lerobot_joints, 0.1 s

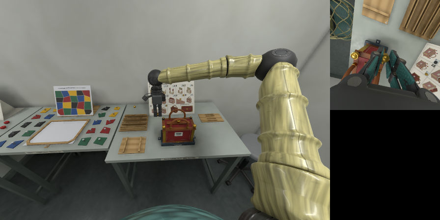R joints 121 39 63 110 -69 -77 -18, 690 -124 209, 0 0 -100, 98 -17 0, 17. Torso joints 605. Base. Camera 134 -23 648, 78 -21 -59, -26 -97 0
{"j1.pos": 121.0, "j2.pos": 39.2, "j3.pos": 63.1, "j4.pos": 109.5, "j5.pos": -69.1, "j6.pos": -77.0, "j7.pos": -17.7, "grip.pos": 16, "t1.pos": 604.9, "forward.pos": 0.0, "left.pos": 0.0, "turn_left.pos": 0.0}

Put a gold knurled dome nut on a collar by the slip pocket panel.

{"j1.pos": 119.2, "j2.pos": 40.4, "j3.pos": 65.6, "j4.pos": 109.7, "j5.pos": -70.4, "j6.pos": -79.0, "j7.pos": -40.9, "grip.pos": 0, "t1.pos": 604.5, "forward.pos": 0.1, "left.pos": 0.1, "turn_left.pos": 0.0}
